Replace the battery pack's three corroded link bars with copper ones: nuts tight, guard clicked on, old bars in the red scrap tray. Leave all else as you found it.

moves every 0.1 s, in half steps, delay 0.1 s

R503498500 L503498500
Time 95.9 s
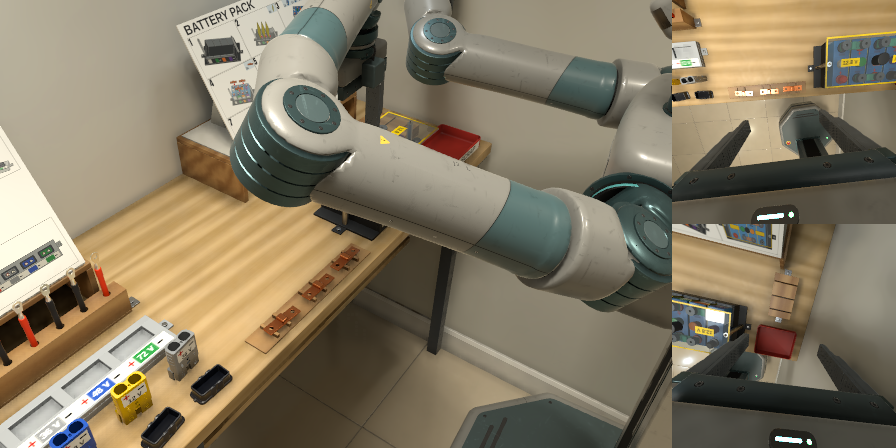C538 R555640593500600500553500585128e547608517 L506630461500600500553500585128e490575379

B500503500
B500511500
B500523500
B499535500
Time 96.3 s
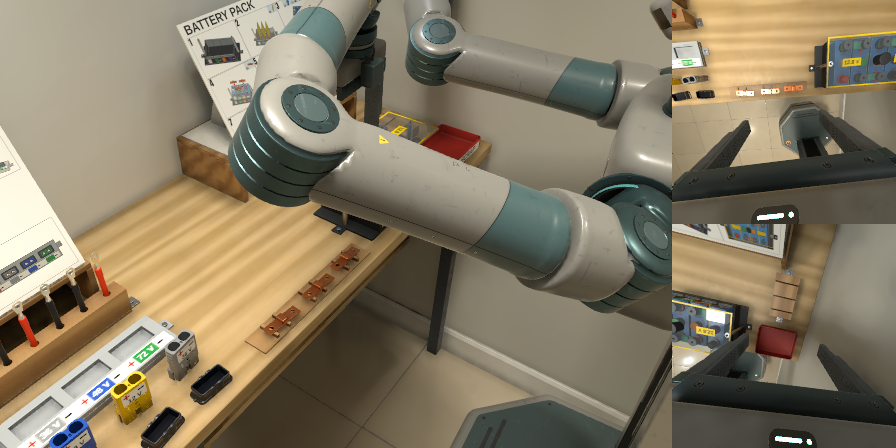C538 R554640592500600500553500585128e546608516 L505630460500600500553500585128e489575377

B499545500
B499553501
B499560501
B498565500
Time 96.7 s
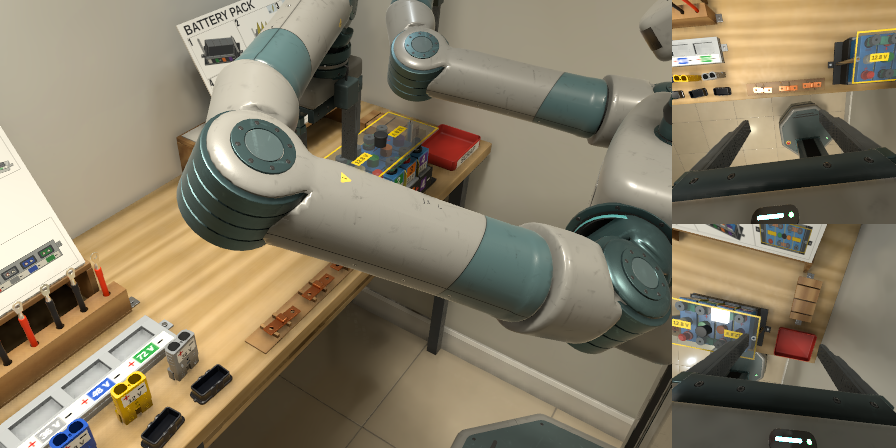C538 R544639574500600500553500585128e536608501 L494630441500600500553500585128e480575362

B498568500
B498569500
B499567501
B499564501
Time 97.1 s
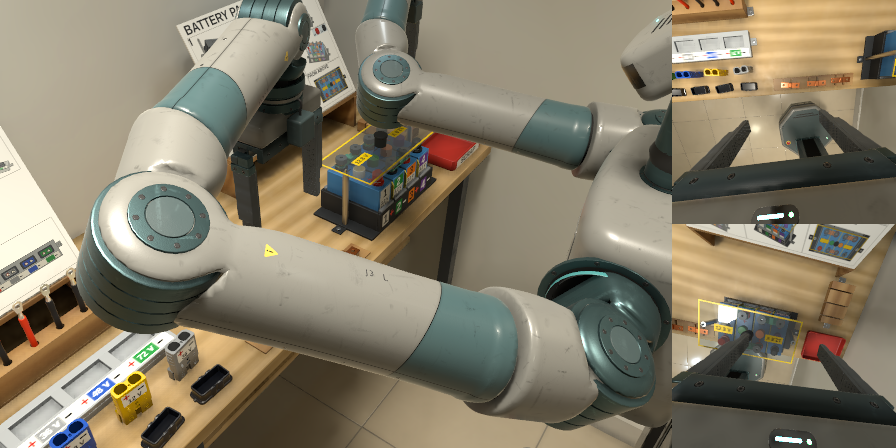C538 R529639549501600500553500585128e522608476 L480630417500600500553500585128e466575338

B499559501
B499552500
B499543500
B499533500
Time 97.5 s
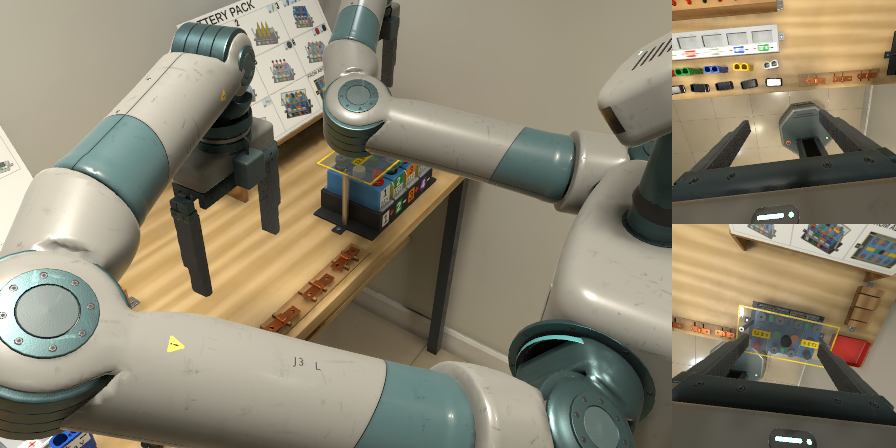C538 R516639528501600500553499585128e509608455 L467630396500600500553500585128e453575316

B500522500
B500511500
hold
hold
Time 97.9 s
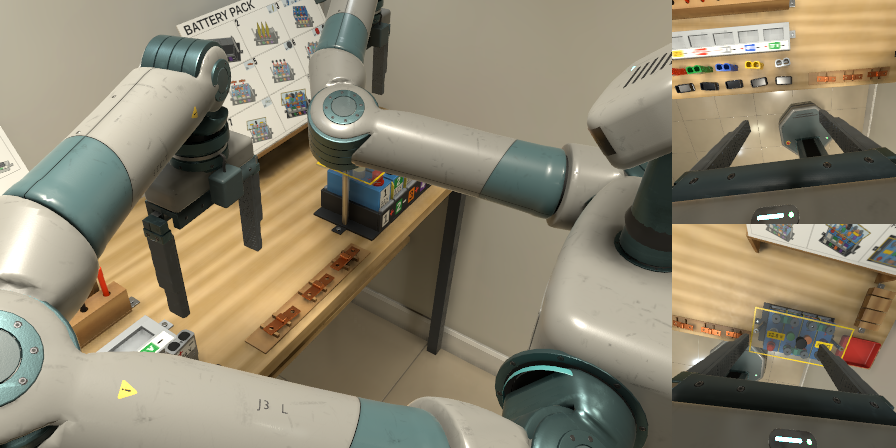C538 R512639522501600500553499585128e504608446 L463630389500600500553500585128e447575308

hold
hold
hold
hold
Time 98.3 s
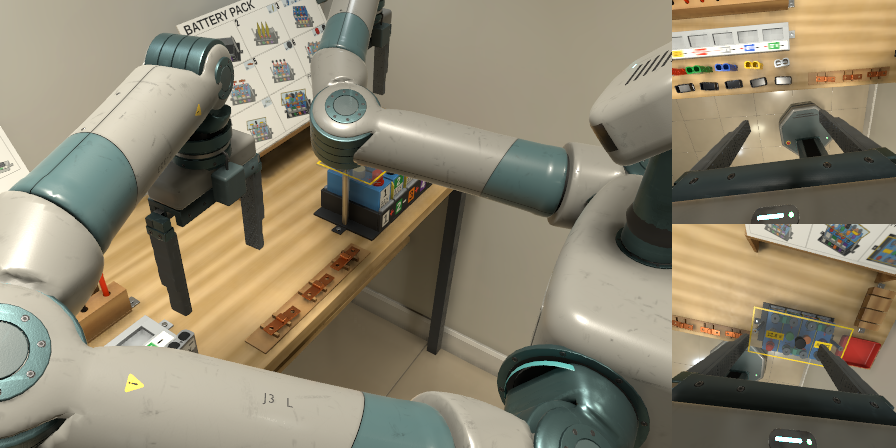C538 R513639522500600500553500585128e504608446 L463630389500600500553500585128e448575307

hold
hold
R517492500503502494460e500490494 L500498486
R535484499506506486460e499478482 L496498465
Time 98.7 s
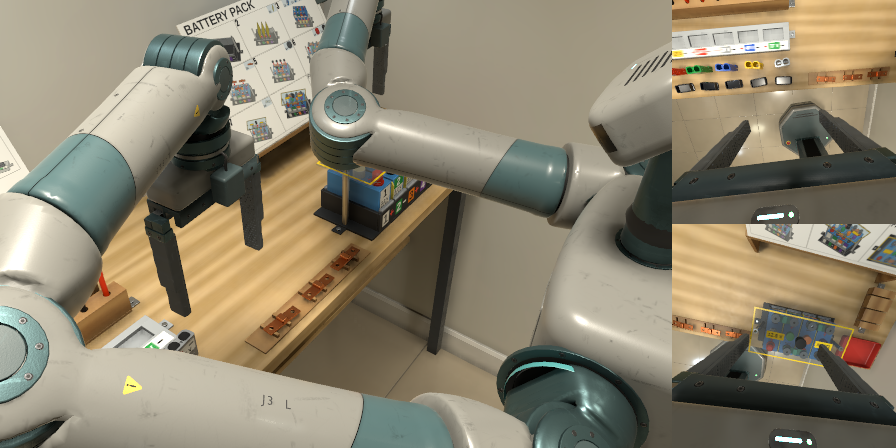C538 R513640522501600500553500585128e504608446 L463630389500600500553500585128e448575307

R569466496511512469460e497476472 L490498436
R598446491516518456465 L486498415
R620428485519522445500 L482498402
R632414479520526441500e494530494 L482498400
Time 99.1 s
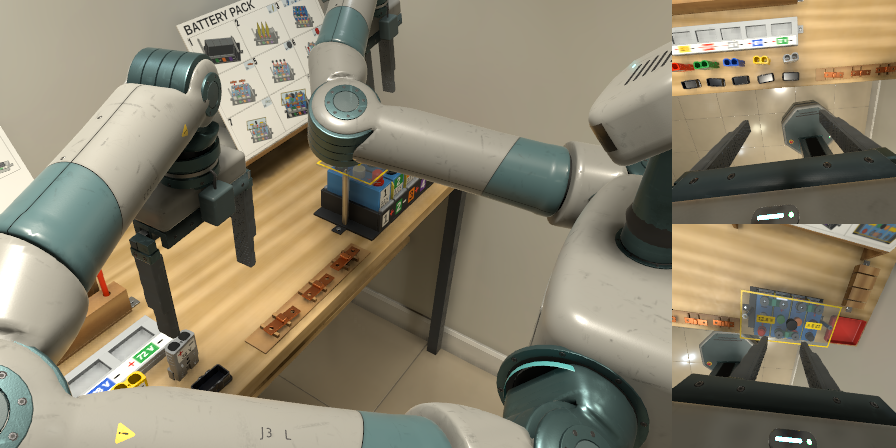C538 R524634521518598506557485581060e504605442 L461630379500600500553500585128e448577299

R633404472520528441500 L482498402
R629398465519532442500 L485498408
R623394457516534445500 L489498426e517522435
R618390448514536446500 L492498446e514514455
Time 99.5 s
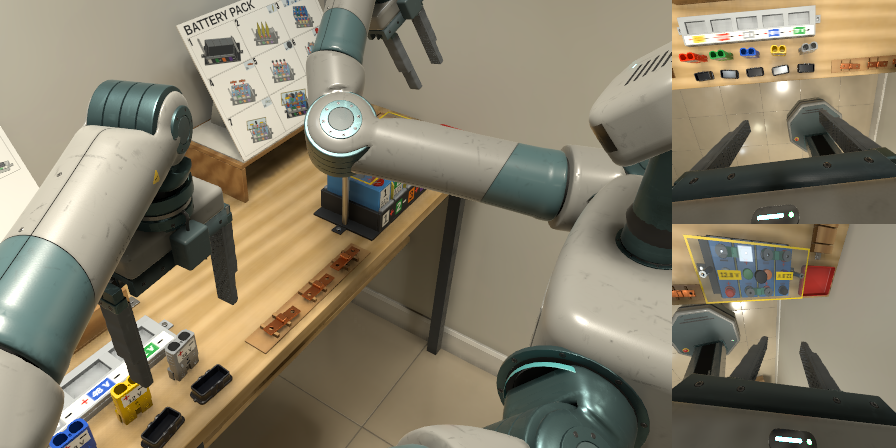C538 R545618516550586511560457568060e503608441 L458630363500600501553499585128e450583283

R611388438513538448500 L497498472
R604388428513540448500
R595388420512542449500e504540533
R585388410509546452500e508542548
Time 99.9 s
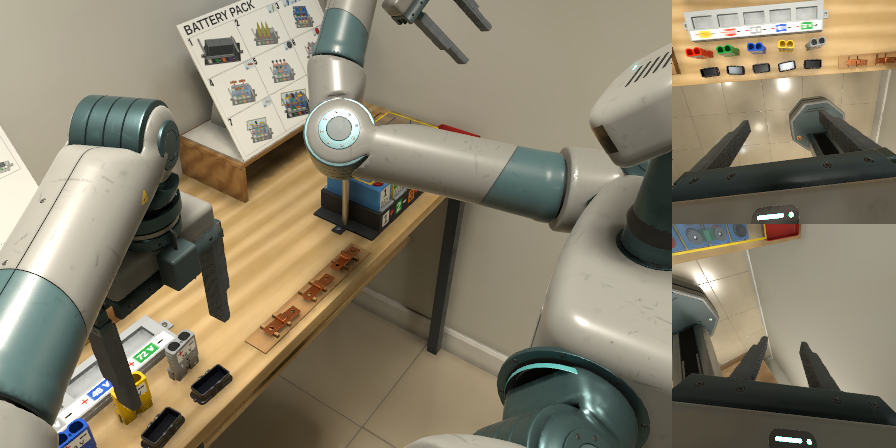C538 R563600506574567503557435551060e503611442 L457630358500600500553499585128e452584276

R575392400507552453500e514546565
R566396390507558456500e515534561
R553406386506562458500e517530557 Le499500504
R537416384504564462500 L503498500
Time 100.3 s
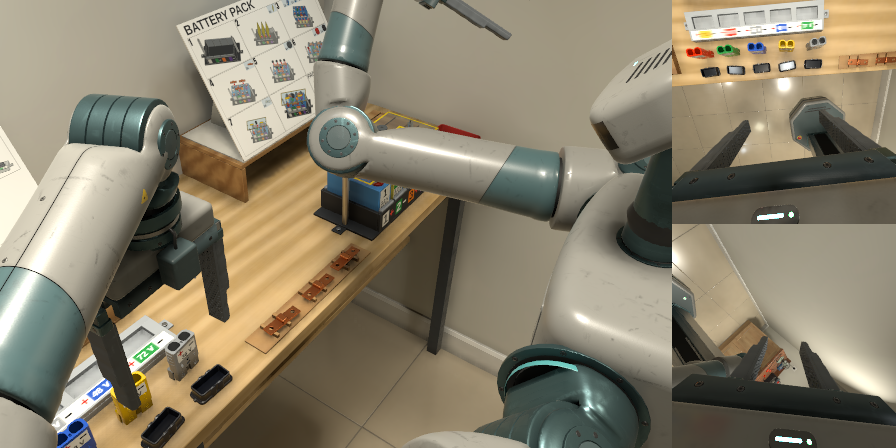C538 R574582489587547483550419531060e504617450 L456630358500600500553500585128e452584276

R522428388504566467500
R506442395506568472500
R492458407507570476500e528518571
R478474418509572480500e532516575
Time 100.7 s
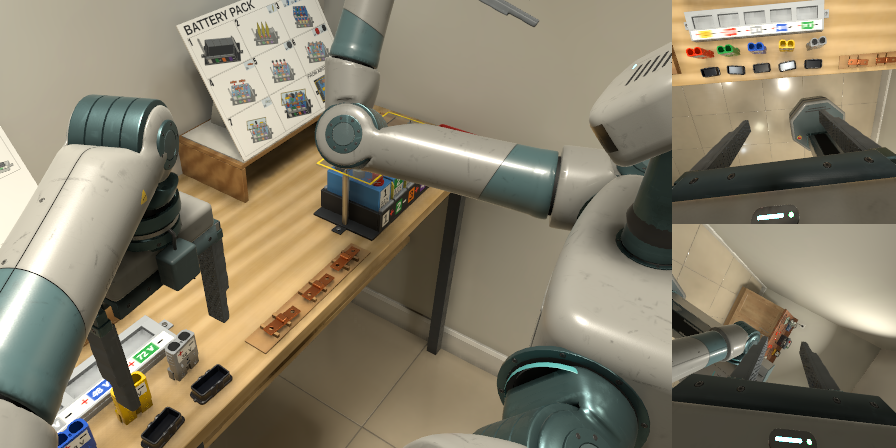C538 R577570470582532452542410511060e508620459 L456630358500600500553500585128e452584276

R468490433511574483500e538516578
R459502447514572486500
R459510467514562489500
R463516483513552493500e569534606
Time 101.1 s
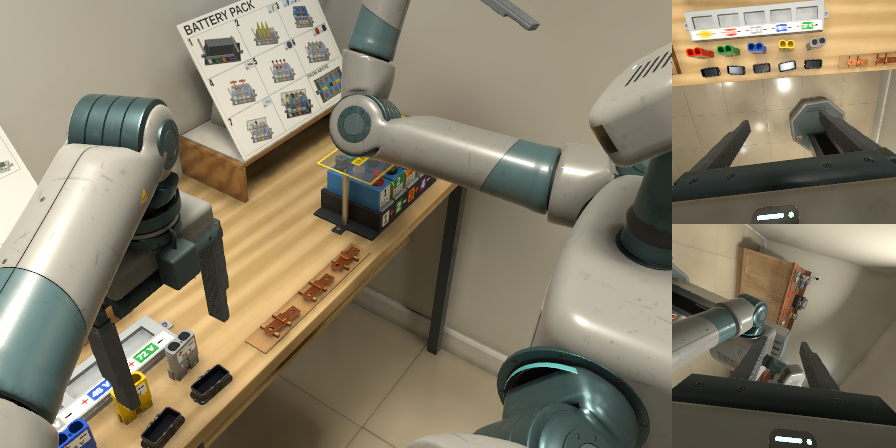C538 R572569459560530426534406490060e513622471 L456630358500600500553500585128e452584276

R466518491513546496500e601552636
R467524498513542496500e636560660
R466528508514540494500e662550661
R465534513514538494500e673536647
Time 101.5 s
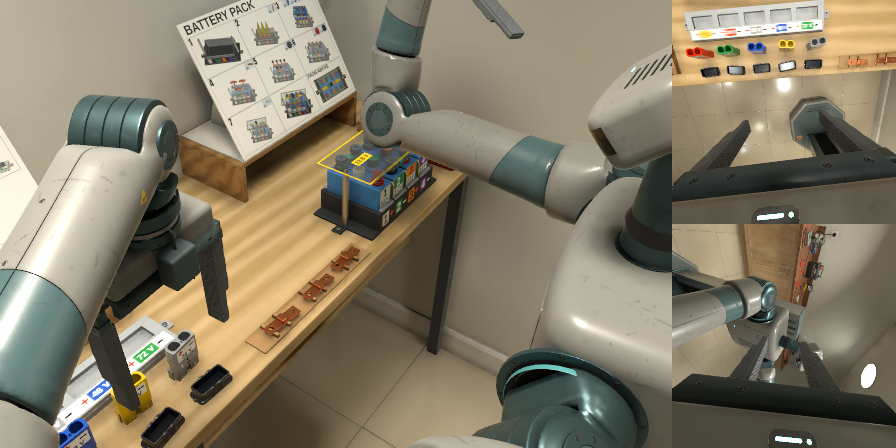C538 R565572458540535415526407474060e528628491 L456630358500600500553500585128e452585276

R462536515516538496500e675522625
R457544522518540496500e682506610
R450552532520542494500e688488596
R447560544523546494500e685482579
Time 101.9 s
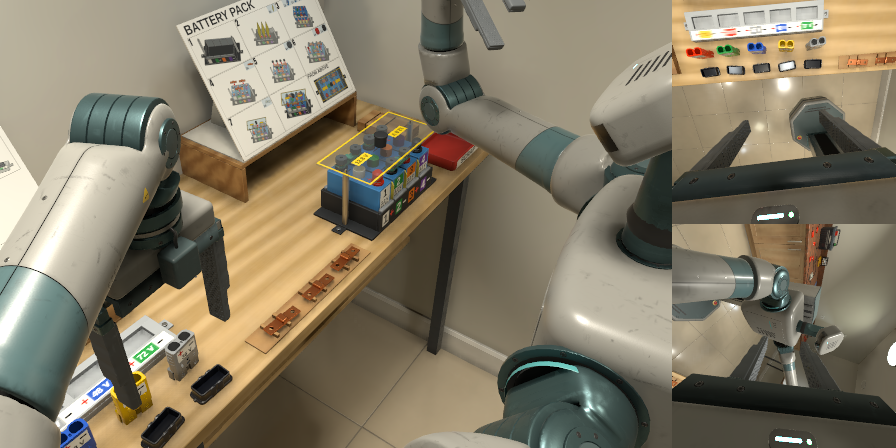C538 R558578460522542412516409461060e556632513 L457630358500600500553500585128e452584276

R439578558528550492500e679468562
R432594573534552489500e672462546
R430608586538552487500e653458532
R433614594540550486500e620462519
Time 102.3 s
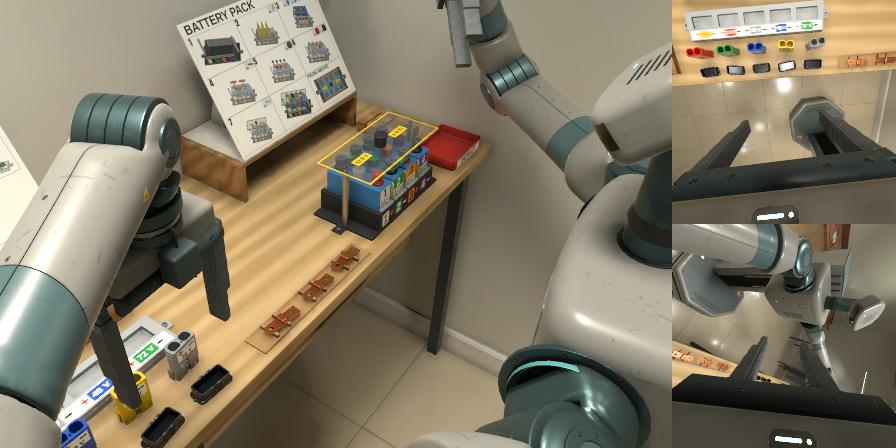C538 R547591470502555417498417445060e586628524 L457630358500600500553500585128e452584276

R437616599542546486500e589468510
R442616600544540485500e562470506
R447616603547536482500e544470502 Le499498504
R453614606550534482500e528474500
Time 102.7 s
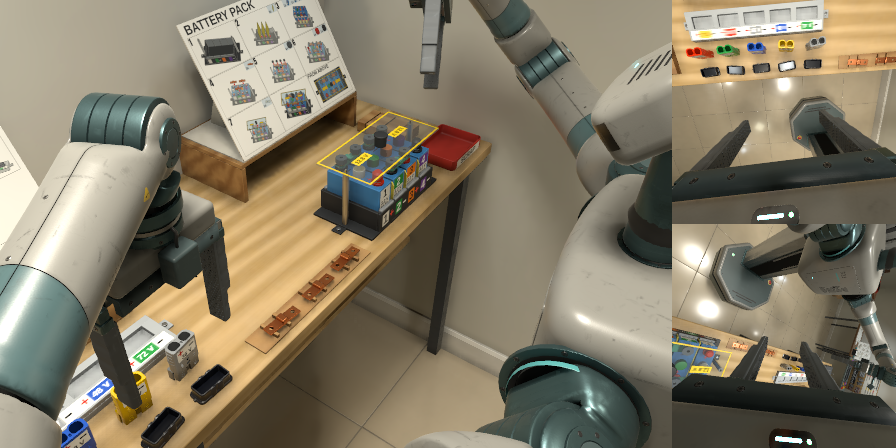C538 R537611487489573433475433430060e603622526 L457630358500600500553500585128e452584276

R457610610552532482500e511474500
R460606616557530480500e504474499
R464600623560528478500e490470499
R470594626562526478500e482466498
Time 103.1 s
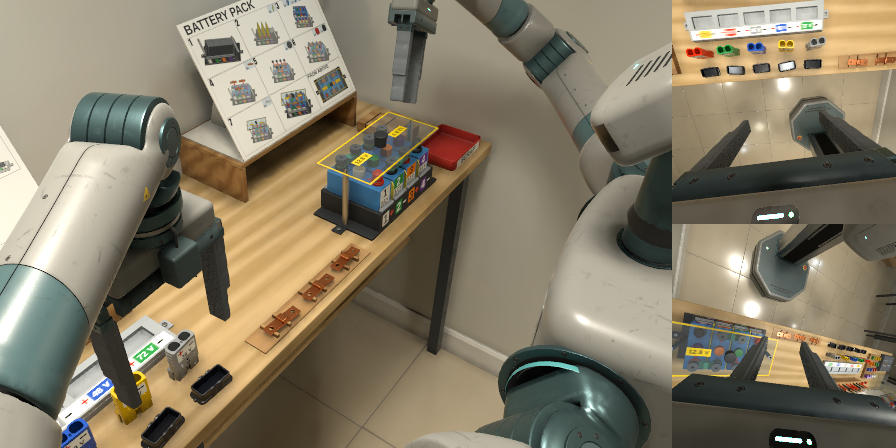C538 R529629505489590459455459421060e606618527 L457630358500600500553500585128e452584276

R475580617564522479500e483462497
R483570605562518481500e487456496
R490568578547510487500e497468497
R494566551e507480499
